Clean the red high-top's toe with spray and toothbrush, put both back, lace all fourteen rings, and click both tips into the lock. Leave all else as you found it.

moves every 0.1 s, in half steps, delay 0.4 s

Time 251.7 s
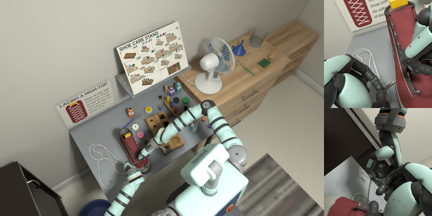C557 R483844388471595490422471445006t515526590i515552591m505536562e575776432 L468848377521591536586500449000t515469590i516456592m505463555e448820280

R506504480 L524508497509468496500e567564530
R504506479 L524516495519472494500e564558506
R502508477502502500500e489536496 L521520494523474493500e560548496
R502508479e491538496 L522520496523474493500e558538495
R502508481502502500500e491536496 L520518496523474493500e556532495
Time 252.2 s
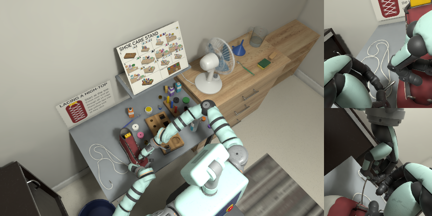C557 R483844388471595490422471445006t515526590i515552591m505536562e575776432 L473848378508590542598500481000t515469590i516456592m505463555e460834292

R502508481502502502500e491536494 L522518496525474493500e556528495
R502508481 L522518496525474493500e558526497
R500508482 L520518498525474493500e557522499
R501512484502502500500 L515520501523476493500e548516505
R499516486 L507522507519480494500e536510509
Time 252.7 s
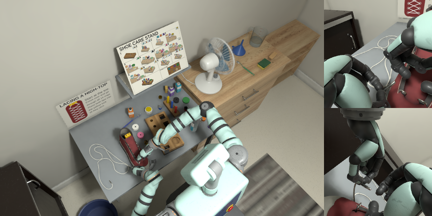C557 R481845387472596491421472445006t515526590i515552591m505536562e574779431 L477851378501579561600494507000t515469590i516456592m505463555e480850288

R493522487 L502524512516484497500e526506517
R492526489 L499522515514486497500
R500516488502502502500 L498514509
L500504500502498500500
R509500486
